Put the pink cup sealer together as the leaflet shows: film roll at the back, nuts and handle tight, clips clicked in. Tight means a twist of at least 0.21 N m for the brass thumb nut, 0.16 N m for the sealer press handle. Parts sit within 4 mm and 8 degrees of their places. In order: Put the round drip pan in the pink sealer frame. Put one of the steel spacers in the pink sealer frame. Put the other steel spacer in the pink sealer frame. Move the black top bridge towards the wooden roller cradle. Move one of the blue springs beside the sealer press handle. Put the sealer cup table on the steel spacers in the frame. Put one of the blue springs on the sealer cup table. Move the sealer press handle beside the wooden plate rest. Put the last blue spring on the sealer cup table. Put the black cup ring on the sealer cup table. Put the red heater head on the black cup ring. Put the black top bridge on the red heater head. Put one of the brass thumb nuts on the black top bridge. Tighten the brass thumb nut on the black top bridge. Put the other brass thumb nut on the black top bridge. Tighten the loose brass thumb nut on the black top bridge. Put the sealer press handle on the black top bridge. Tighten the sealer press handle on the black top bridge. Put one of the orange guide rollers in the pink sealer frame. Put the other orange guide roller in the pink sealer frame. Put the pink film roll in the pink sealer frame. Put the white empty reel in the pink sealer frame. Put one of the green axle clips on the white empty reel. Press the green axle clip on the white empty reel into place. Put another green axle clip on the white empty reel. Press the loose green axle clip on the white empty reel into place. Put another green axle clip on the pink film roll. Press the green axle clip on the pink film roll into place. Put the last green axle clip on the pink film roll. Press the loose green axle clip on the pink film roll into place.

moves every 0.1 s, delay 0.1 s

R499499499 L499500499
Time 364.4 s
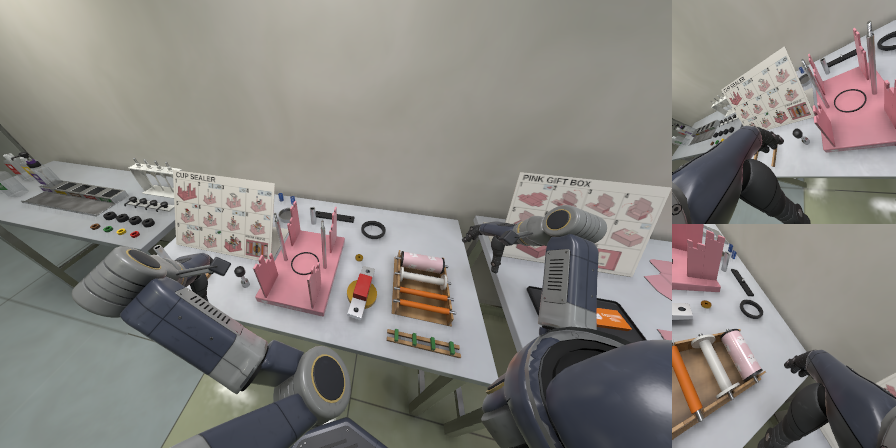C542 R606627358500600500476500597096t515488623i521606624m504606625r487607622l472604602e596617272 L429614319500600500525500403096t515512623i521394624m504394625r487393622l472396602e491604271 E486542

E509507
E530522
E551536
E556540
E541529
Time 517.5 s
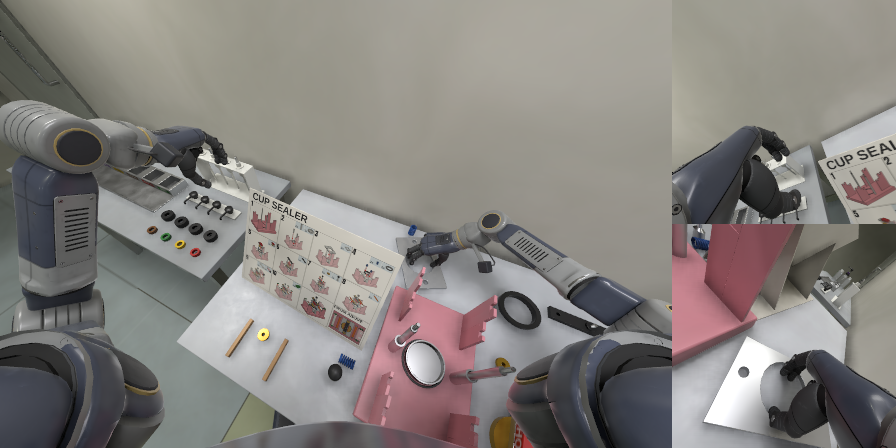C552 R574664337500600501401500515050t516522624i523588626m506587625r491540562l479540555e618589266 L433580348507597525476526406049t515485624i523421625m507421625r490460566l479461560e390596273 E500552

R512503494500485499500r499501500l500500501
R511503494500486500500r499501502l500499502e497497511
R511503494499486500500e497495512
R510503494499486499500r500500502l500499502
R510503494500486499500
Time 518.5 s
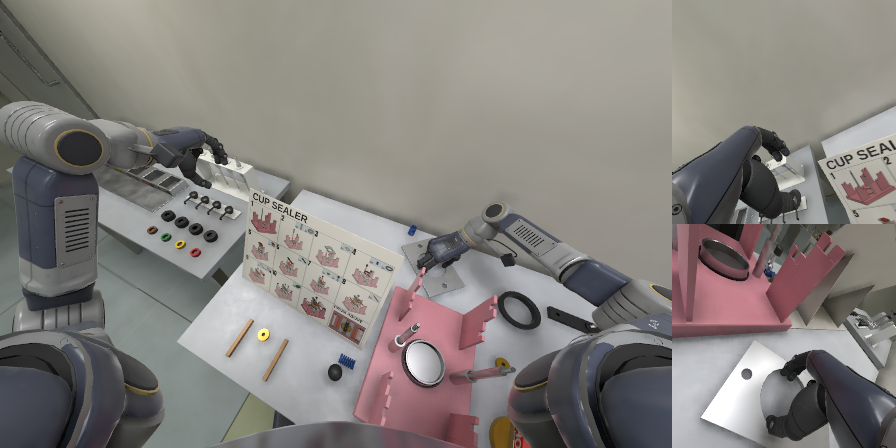C552 R580664334500600501402500478060t515513625i522588626m506588625r490540564l479539558e617587272 L433580348507597525476526406049t515485624i523421625m507421625r490460566l479461560e390596273 E500552

R501501499t500507499i501492499m500493499
R500497499501500500500t501518497i500487499m500488498r500501499l500501499
R500489497502499500500t502529494i499484499m500484497r500500497l501501497
R500483493502497500500t499492500i501502500m500501501r500500502l501500502
R501485488502496501500r500500502l500500502
R500492489502496501500r500500502e505495492
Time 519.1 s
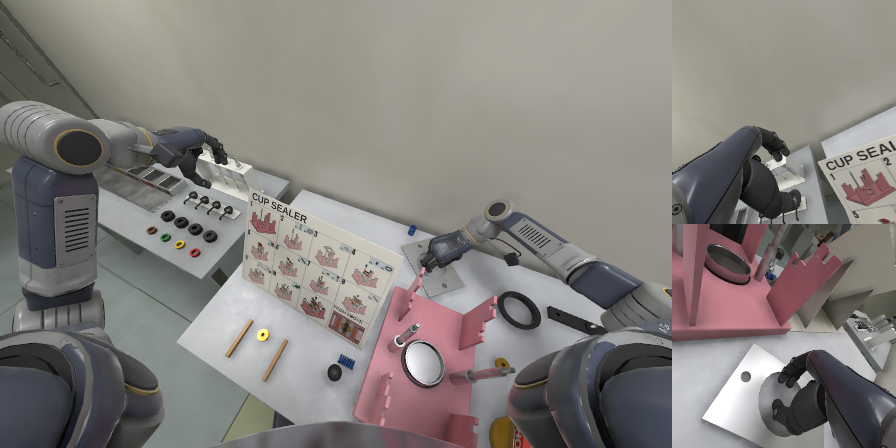C552 R580660332500600504403501476037t516525623i523577625m506577624r490540564l479539558e619585268 L433580348506597525476526406049t515485624i523421625m507421625r490460566l479461560e390596273 E500552

R500497494i500503500r500500501l500500501
hold
hold
Ri500501500
Rt500492501i500511499m500505500r500500503
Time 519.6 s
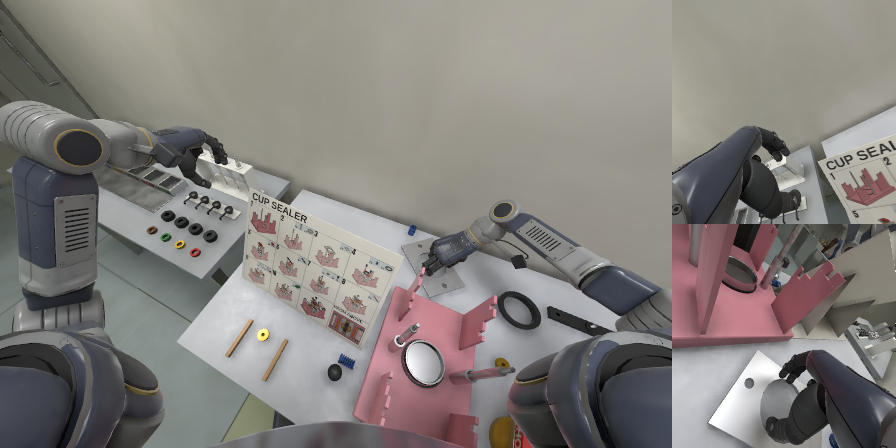C552 R580658330499600505404500473056t515511624i524582625m506582625r490540566l479539560e619584267 L433580348506597525476526406049t515485624i523421625m507421625r490460566l479461560e390596273 E500552

Rt498476498i499523496m500515498r499502517l501498508
Rt501462489i498534489m499534491r496531545l498510533
Rt500464484i497532486m498541484r494571542l493548544
Rt499477485r497586517l489583517
Rt500489490i499513491r501561494l489573491
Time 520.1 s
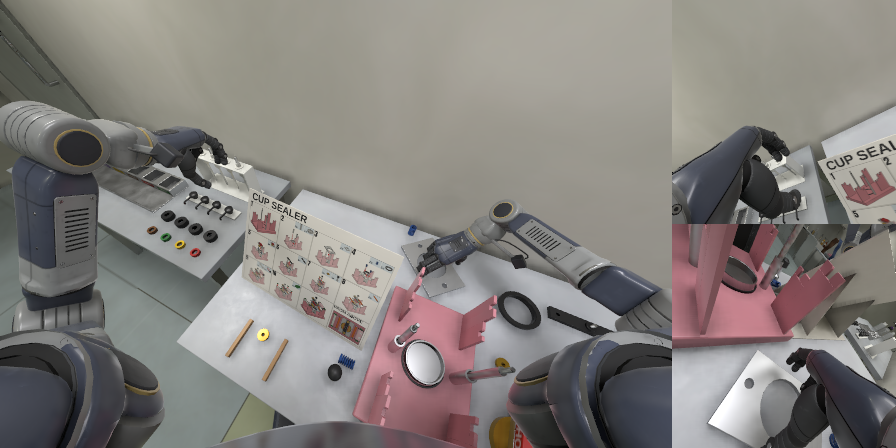C552 R580658330499600505404500473096t515472614i521620613m505621614r485587616l474565604e619584267 L433580348506597525476526406049t515485624i523421625m507421625r490460566l479461560e390596273 E500552

Ri500507495m500505496l496539478
Rt502498498r502507495l501511489
R500500499t501504504i500497503m500496504r500496504l504500501
R500504499i500495504m500496504r500496504l503498503
R500508498t500504504i500495504m500496504r500496504l502497504
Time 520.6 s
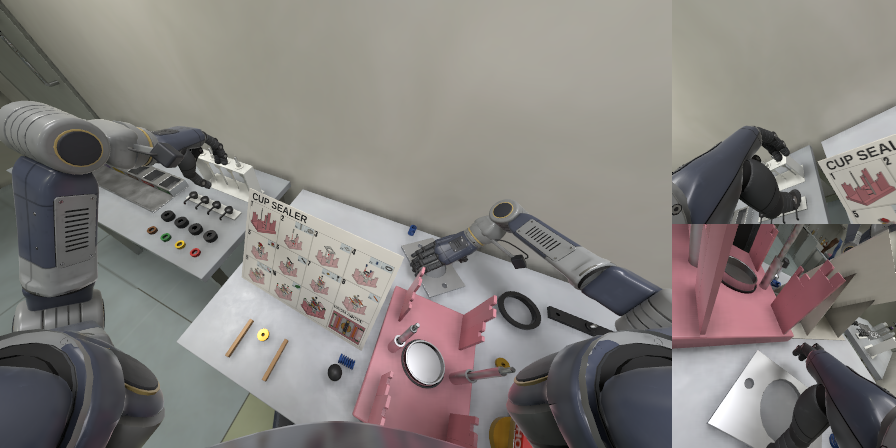C552 R580659330499600505404500473096t515466608i521628609m504628611r487628607l470622587e619585267 L433580348507597525476526406049t515485624i523421625m507421625r490460566l479461560e390596273 E500552

R500509498500499500500t500504503i500496504m500496503r500497503l501497503
R500508498i500497503
R500508498t500502502i500501500m500499500
R500509499t500506503i500496501m500498501r500499500
R500508499501499500500t500501501i500499501m500500501
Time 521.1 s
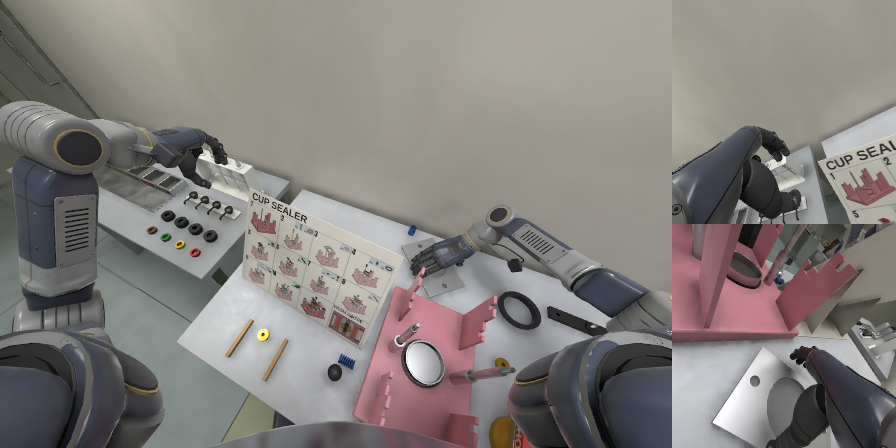C552 R580664329499600505404500472096t515471613i521623613m504623614r487623611l471619591e618587268 L433580348507597525476526406049t515485624i523421625m507421625r490460566l479461560e390596273 E500552

R500506498t500505503i500494503m500498501
Rt500513506i500491504m500496501
Rt500498499i500501500m499500500
Ri500505498m500502500
Rt500491495i500506497
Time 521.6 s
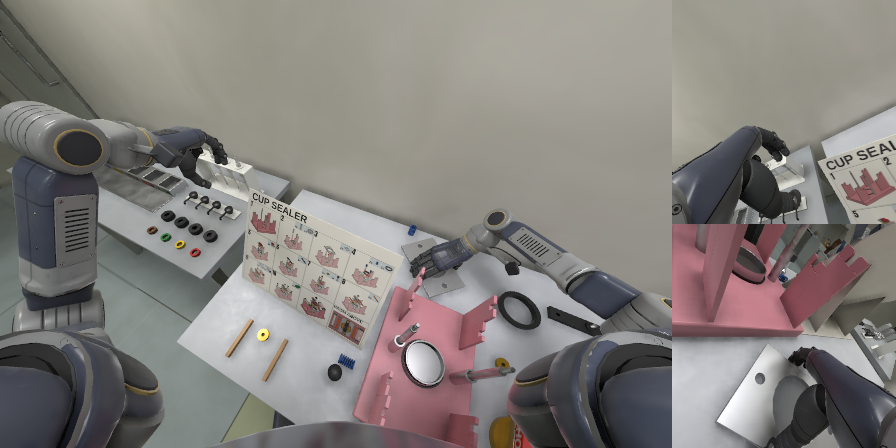C552 R580666329499600505404501471096t515477616i521618616m504621615r487623611l471619591e618588268 L433580348506597525476526406049t515485624i523421625m507421625r490460566l479461560e390596273 E500552

Rt500496498
Rt500501500i500498501m500498501r500499501
Rt500508505i500489508m500490507r500490507l501492507
Rt500512507i500488508m500488508r500488508l501491508
Rt500512507i500487508m500488508r500488508l500490508
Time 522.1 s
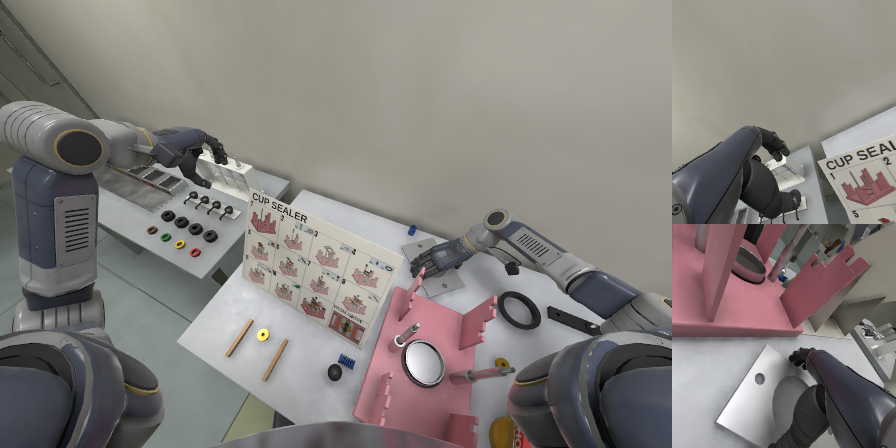C552 R580666329499600505404500471096t515477617i521615619m504616620r487615617l472613596e618588268 L433580348507597525476526406049t515485624i523421625m507421625r490460566l479461560e390596273 E500552

R501501500500500500500t500507505i500496502m500491504r500493504l500492506
Rt500509503i500491503m500496500r500498501l500496503
Rt500512503i500489503r500496501
Rt500507501i500493502m500500498r500497501
Ri500492502m500499499r500497501
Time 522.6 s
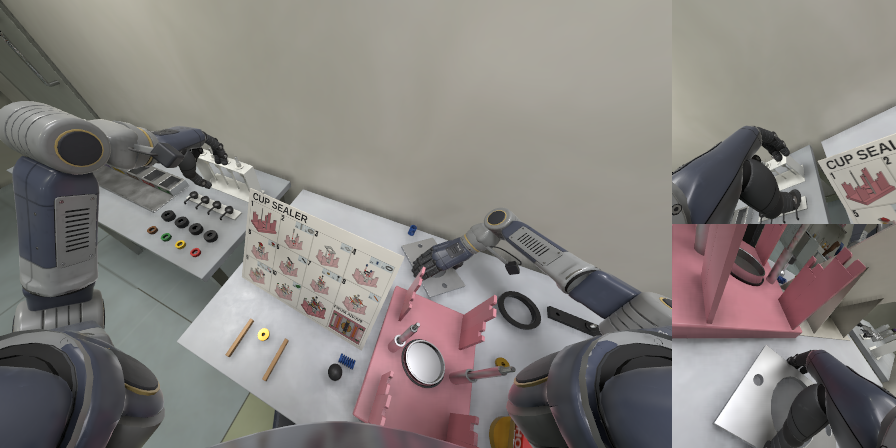C552 R580665329497600505404499471096t516479618i521614621m504614621r488613619l472606601e618588268 L433580348507597525476526406049t515485624i523421625m507421625r490460566l479461560e390596273 E500552

R501502499i500491503m500498500
Rt499508502i500491503m500497501
Rt499509503i500490503
hold
Rt499511503i500489503m500496500r500496501
Rt499513504i500488504m500496501
hold
R502502498501496498500t500515504i500487504m500496501r500497501
R503502497501491498500
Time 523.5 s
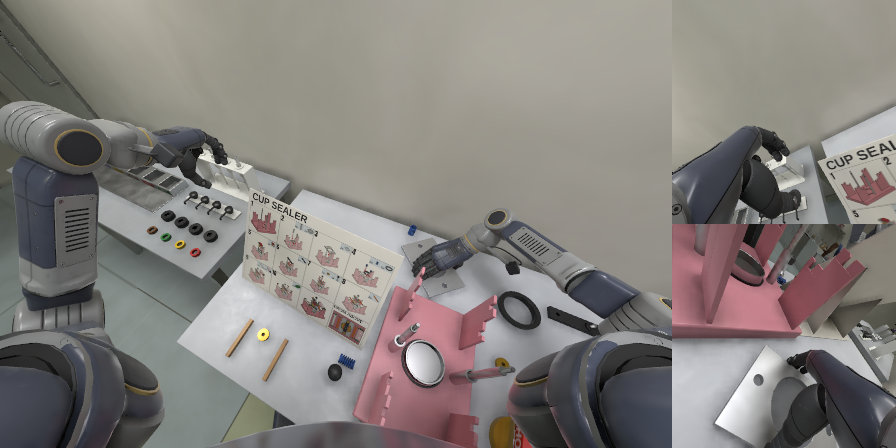C552 R580665329497600505405498469096t516479618i520614621m504613621r487612619l472606601e617589268 L433580348507597525476526406049t515485624i523421625m507421625r490460566l479461560e390596273 E500552

R504502495500487498500t499517505i501486504m501495501e498494511
R505502494500486498500t497518505i501485504r501497501e498494511
R504502494501486498500e498496510
R504502494501486498500t496520505i501484504m501494501e497497510
R504501494500485499500t496522505e496497510
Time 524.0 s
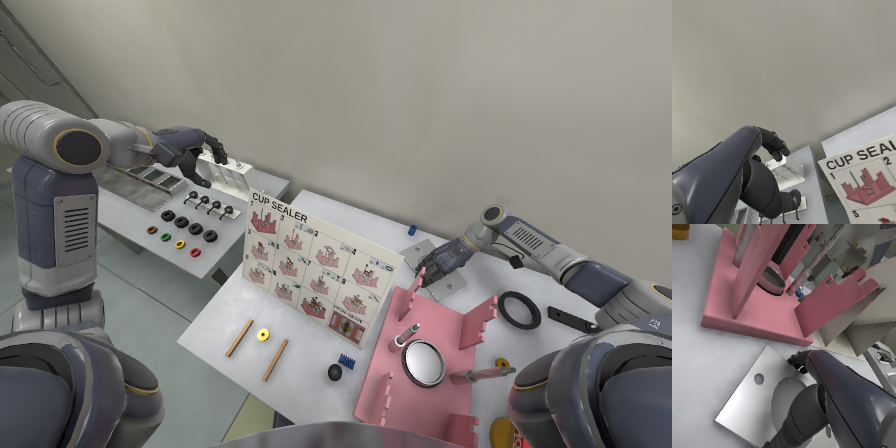C552 R582665327497600505415500448096t516479619i520613620m504613621r488613619l472606601e616586273 L433579348507597525476526406049t515485624i523421625m507421625r490460566l479461560e390596273 E500552

R504501494500485499500t496523505i501483505m500493501e496497510
R503501494500486499500e497496509
R503501494500486499500t497524506i502482506m500492502r500496501
R503501493500485500500t496525506i502481506
R503501493500485500500t496527506i502480506
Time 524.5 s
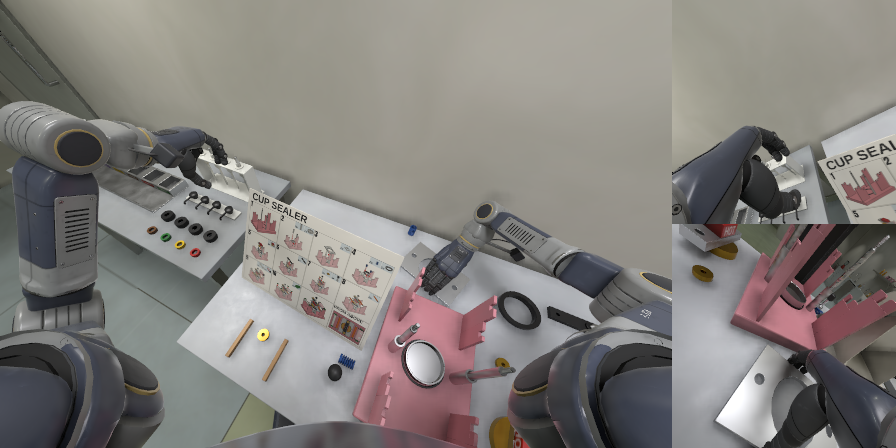C552 R584666324496600504431500428096t516479619i520613620m504613621r487613618l472606601e615585277 L433580348507597525476526406049t515485624i523421625m507421625r490460566l479461560e390596273 E500552

R502501494500486499500
R502501494500486499500
R502501494500486499500
R502501495500486499500e497495509
R501501496500490500500
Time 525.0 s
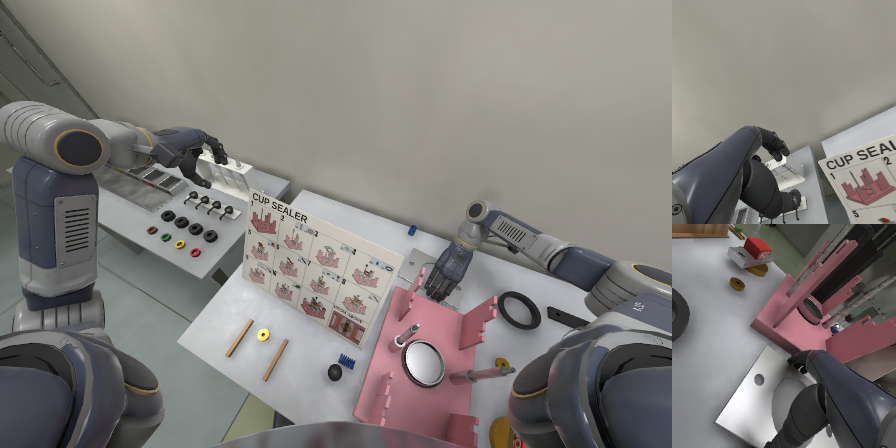C552 R584665322495600503450500413096t515479619i520613620m504613621r487613618l472606601e614583280 L433580348507597525476526406049t515485624i523421625m507421625r490460566l479461560e390596273 E500552

R500501498500495500500
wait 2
R500500499t498528507i501482505r500497501
R500499499500500500500t501511504i501492503m500497501r500499500
Rt500500499i500501500m500501500r500501500
Rt500499499i500502499m500502499r500502499l500502499
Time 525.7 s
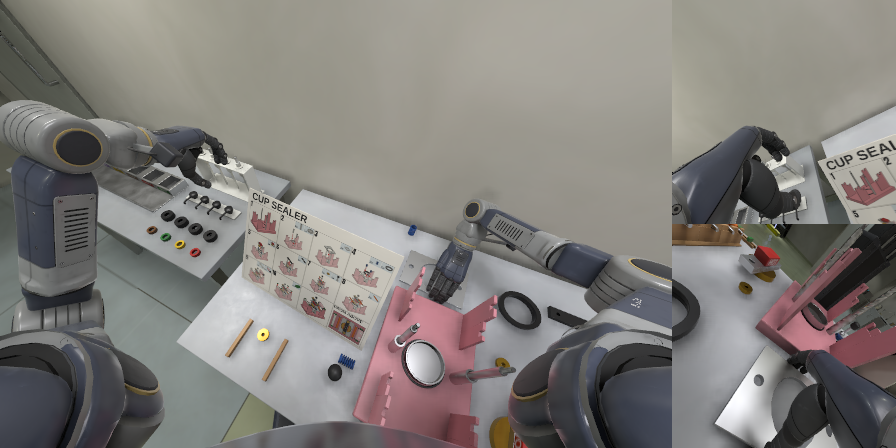C552 R584665322495600502453500412096t515478618i521614620m505614621r488613618l472606601e614582280 L433579348507597525476526406049t515485624i523421625m507421625r490460566l479461560e390596273 E500552

Rt500498499i500503498m500503498r500503498l500503498
Rt500496498i500503497m500504497r500504497l500504497
Rt500496497i500505496m500504497r500505496l500510492
Rt498498498i500503497
Rt500500499
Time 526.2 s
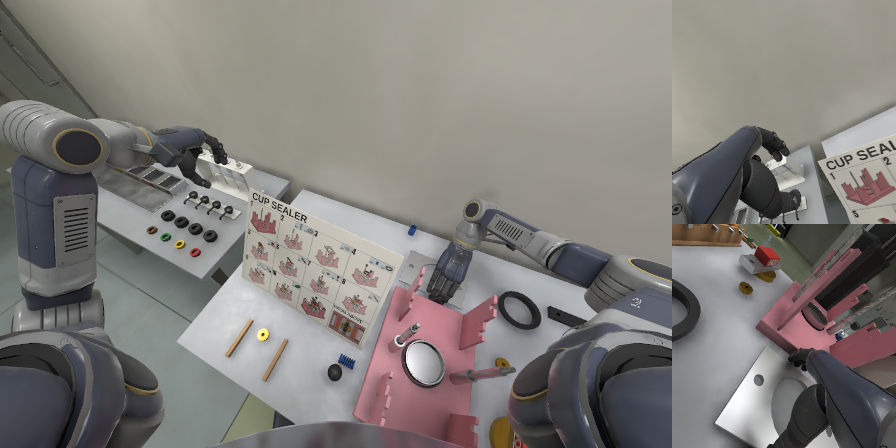C552 R584665322495600502453500412096t514473615i521619616m505619617r488619614l472615595e614582280 L433579348506597525476526406049t515485624i523421625m507421625r490460566l479461560e390596273 E500552

Rl500502498e498509497
Rt501501500e496519493
Re494524491
Ri500500501e492524492
Re491523493
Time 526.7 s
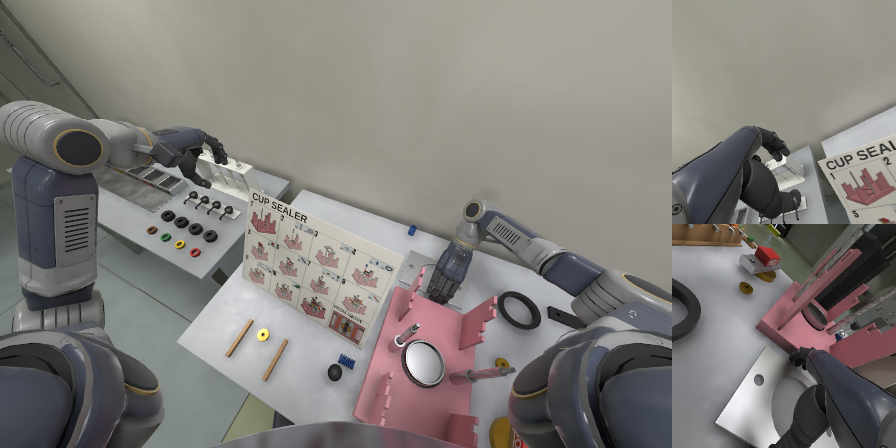C552 R584665322495600502453500412096t515474615i521619616m505619617r488620613l472617593e612592276 L433580348507597525476526406049t515485624i523421625m507421625r490460566l479461560e390596273 E500552

Re491519495
hold
hold
hold
R499483501500504500500
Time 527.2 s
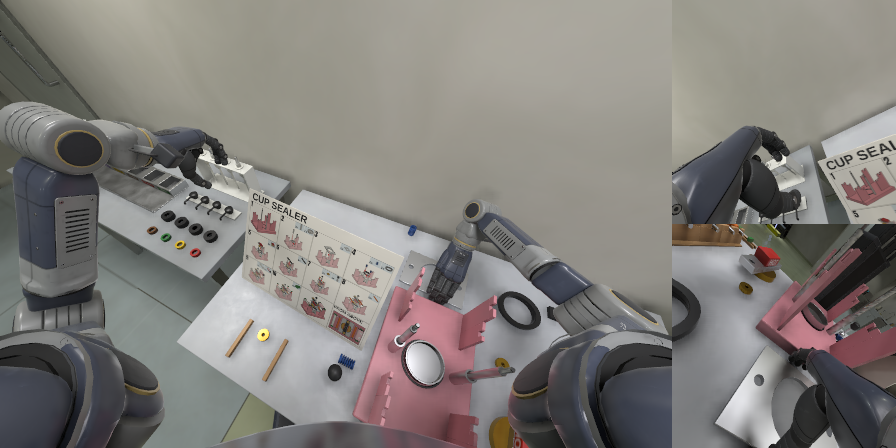C552 R584666322495600502453500412096t515475615i521619616m505619617r488620613l472617593e610597275 L433580348506597525476526406049t515485624i523421625m507421625r490460566l479461560e390596273 E500552

R497467504500509501500e511484499
R496464506500516502500e512483496
R495469507500522503500e508492492
R495471508500524504500e506498490
R495472508500524504500
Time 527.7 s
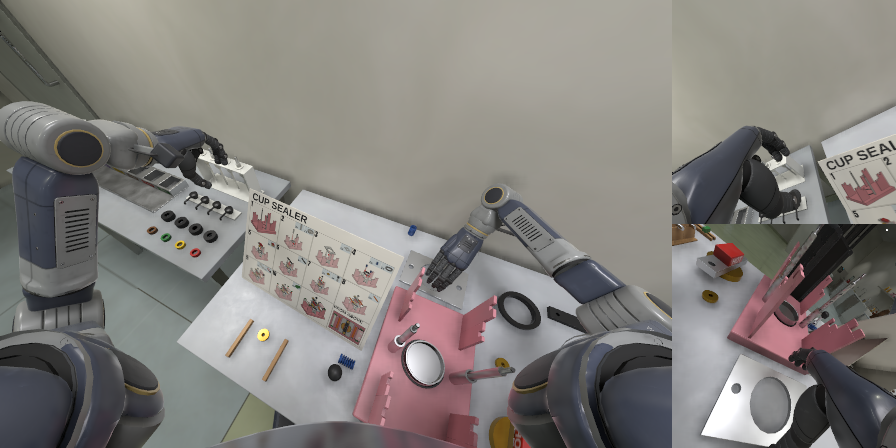C552 R582648326492600504428497431096t515475615i521619616m505619617r488620613l472617593e615591271 L433580348507597525476526406049t515485624i523421625m507421625r490460566l479461560e390596273 E500552

R494472509500524504500
R494472509500524504500
R494471508500524504500
R494471508500525504500e505499486
R494472508500525504500
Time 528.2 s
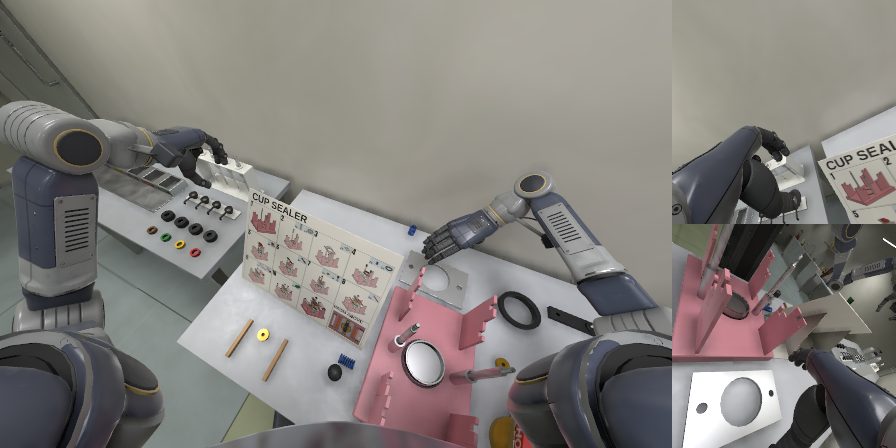C552 R579633331488599508405491471096t515475615i521619616m505619617r488620613l472617593e617592263 L433580348507597525476526406049t515485624i523421625m507421625r490460566l479461560e390596273 E500552

R494472508500524503500
R494472508499524503500
R494471508499524504500
R494471508500524504500
R494472508500524504500
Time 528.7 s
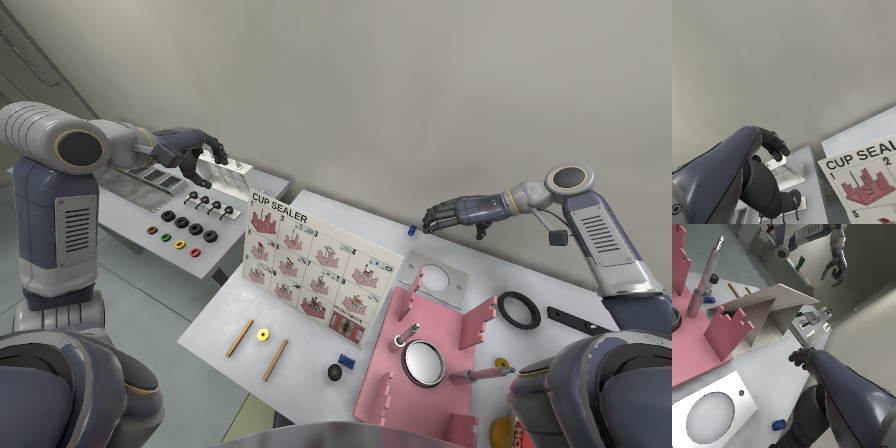C552 R575617336487598513403485517096t515475615i521619616m505619617r488620613l472617593e619593257 L433580348506597525476526406049t515485624i523421625m507421625r490460566l479461560e390596273 E500552

R494472508500524503500
R494471508500524503500
R493471508500524504500
R494471508500525504500
R494472508500525503500e507487497
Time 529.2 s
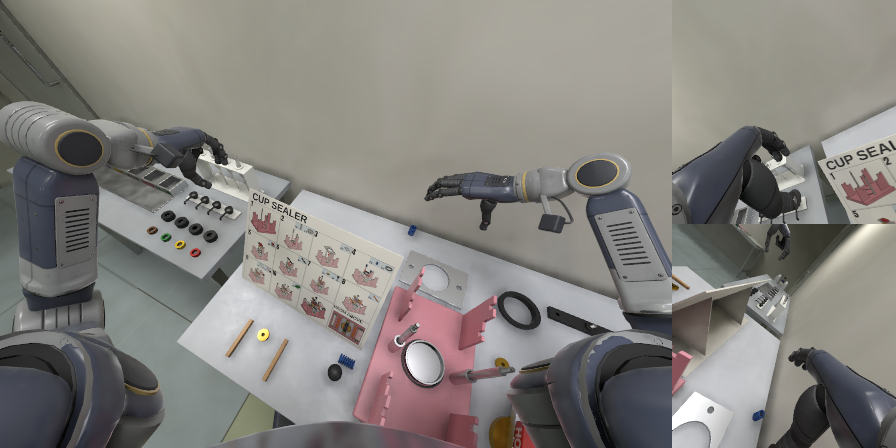C552 R572602342488598519422479558096t515475615i521619616m505619617r488620613l472617593e620591253 L433580348506597525476526406049t515485624i523421625m507421625r490460566l479461560e390596273 E500552

R494471508500524504500e508483500
R493471508500524504500
R493471508500524504500
R493473508500523503500
R494475507500522503500
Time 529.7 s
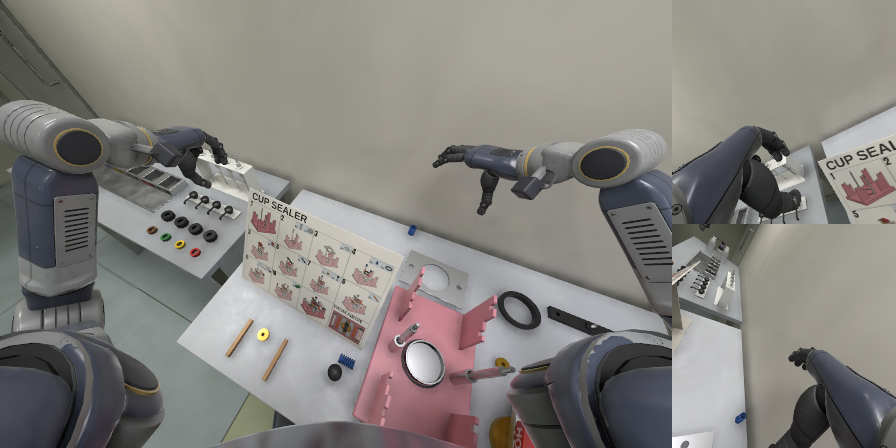C552 R569586347491597523457476587096t515475615i521619616m505619617r488620613l472617593e624579256 L433579348506597525476526406049t515485624i523421625m507421625r490460566l479461560e390596273 E500552

R495480505500517503500
R496486503500512502500e502483509
R499493502
R500498500
R500500499500500500500
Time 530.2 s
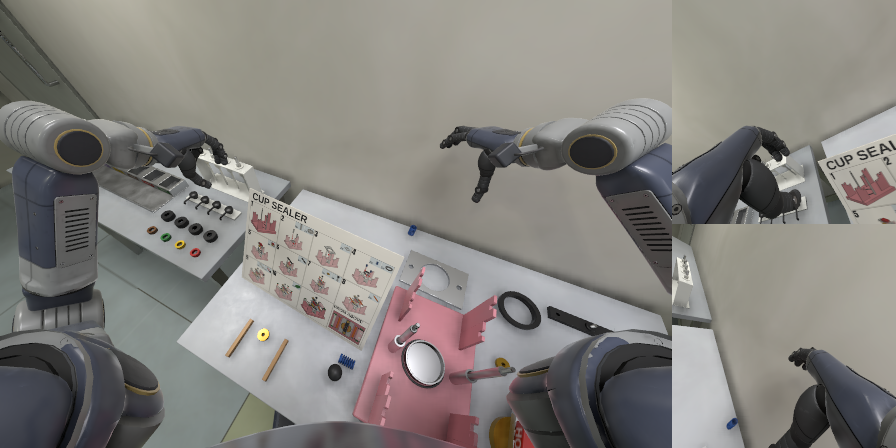C552 R568580349493597524475475593096t515475615i521619616m505619617r488620613l472617593e625572260 L433580348506597525476526406049t515485624i523421625m507421625r490460566l479461560e390596273 E500552

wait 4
R500499498
hold
R500500498
hold
hold
hold
R500497499 L500497499
R500492499e500492501 L500492499e500493500
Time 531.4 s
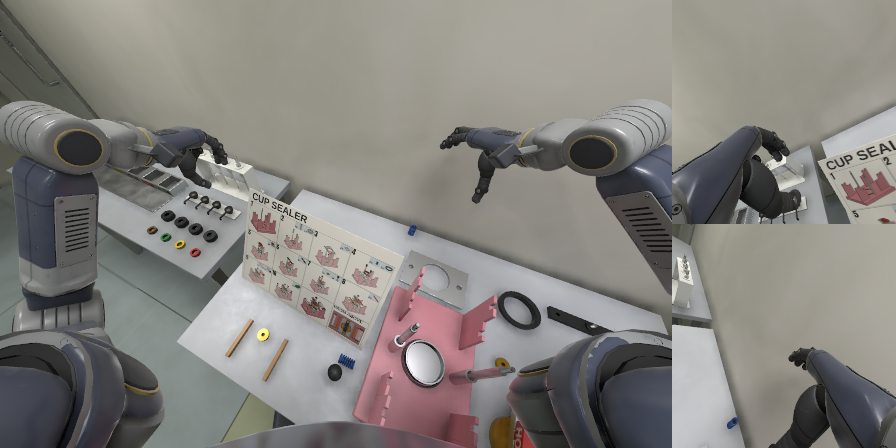C552 R568580349493597524475475593096t515475615i521619616m505619617r488620613l472617593e625572260 L433579348507597525476526406049t515485624i523421625m507421625r490460566l479461560e390596273 E500552

R500485499e500484501 L500485499e501485500
R500478499e500479501 L499478498e500479500
R500473498e500476503 L500474498e499475503
R499475499e500478503 L500476499e499477503
R500480499e500481502 L500480499e500480501
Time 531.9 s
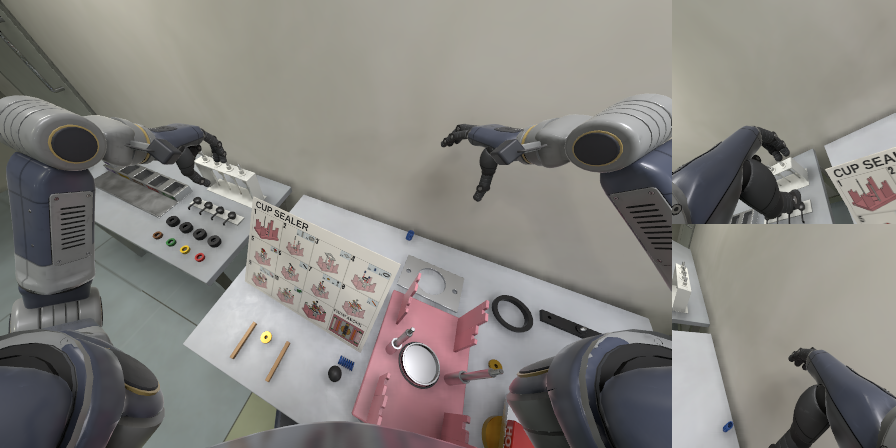C552 R567578349493597524474475593096t515475615i521619616m505619617r488620613l472617593e625571260 L433578348506597525476526406049t515485624i523421625m507421625r490460566l479461560e390595274 E500552

R500482499e500482500 L500481499e501482500
R500479499e500480501 L500479499e501480501
R500479499e500479501 L500479499e500480500
R500479499e500480501 L499479499e500480500
R500482499e500481500 L499482499e501482499
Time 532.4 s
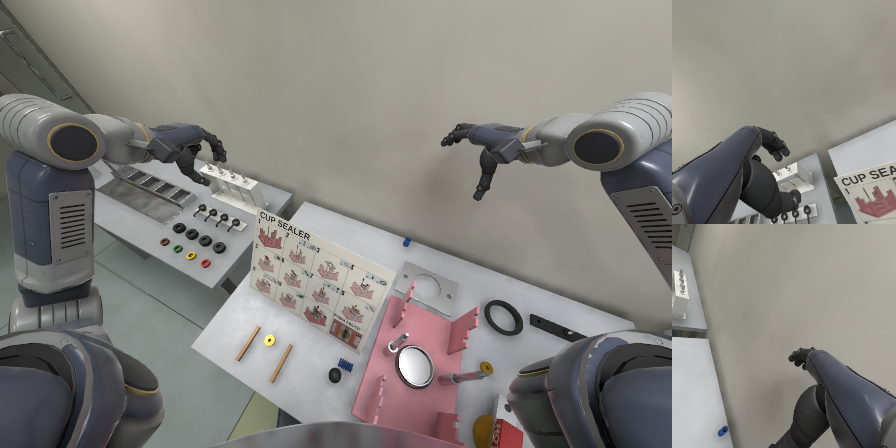C552 R568578349493597524474475593096t515475615i521619616m505619617r488620613l472617593e625571260 L433578348506597525476526406049t515485624i523421625m507421625r490460566l479461560e390595274 E500552

R500487499e500485499 L500487499e502486497
R500494498
hold
L500499498
hold
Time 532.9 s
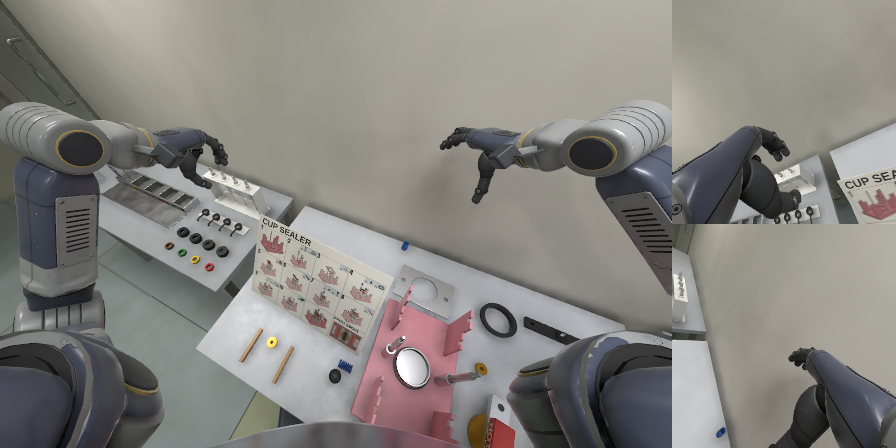C552 R568580349493597524475475593096t515475615i521619616m505619617r488620613l472617593e625573259 L433580348506597525476526406049t515485624i523421625m507421625r490460566l479461560e390596273 E500552

hold
B500500499
B501499492
R500499499 B503496478
B504493462
B506491449
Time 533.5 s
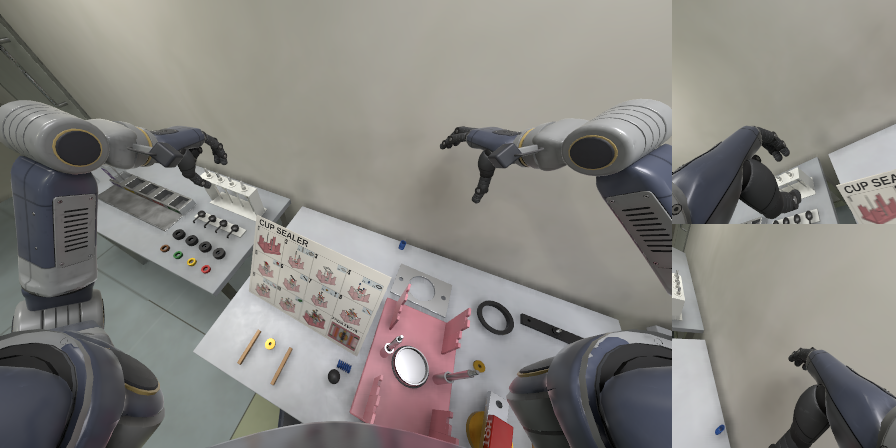C552 R568580349494597524474475593096t515475615i521619616m505619617r488620613l472617593e627572258 L433579348507597525476526407049t515485624i523421625m507421625r490460566l479461560e393596276 E500552

B507489440
B507488433
B507488430
B507488432
L499499498 B507489437
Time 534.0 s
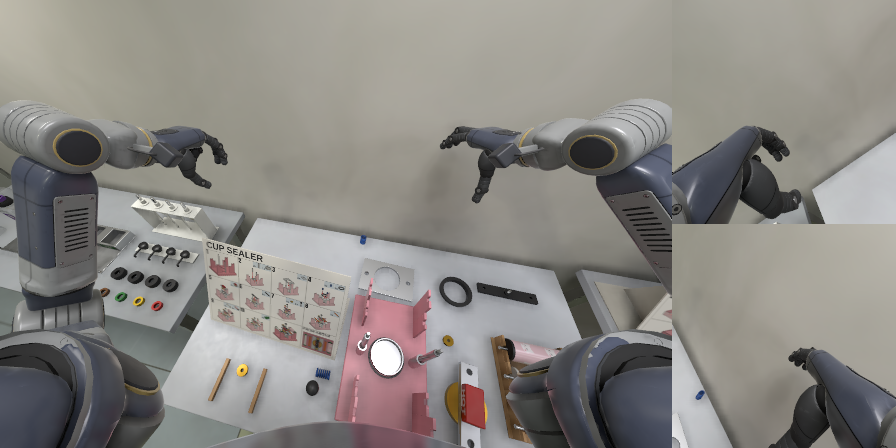C552 R568580349493597524475475593096t515475615i521619616m505619617r488620613l472617593e626572256 L433579348506597525475525406049t515485624i523421625m507421625r490460566l479461560e392596276 E500552

B506491446
B505493458
B503495472
B501498487
hold
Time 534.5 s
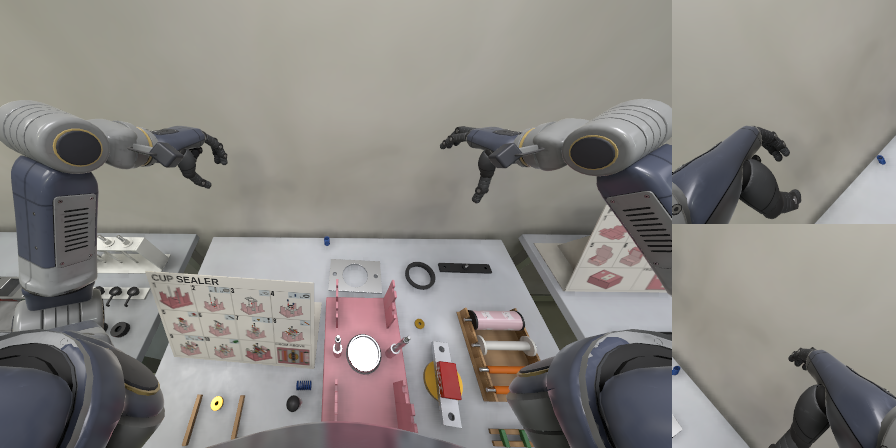C552 R567580349493597524475475593096t515475615i521619616m505619617r488620613l472617593e624572259 L432579348506597525475525406049t515485624i523421625m507421625r490460566l479461560e389596273 E500552

hold
hold
hold
hold
hold
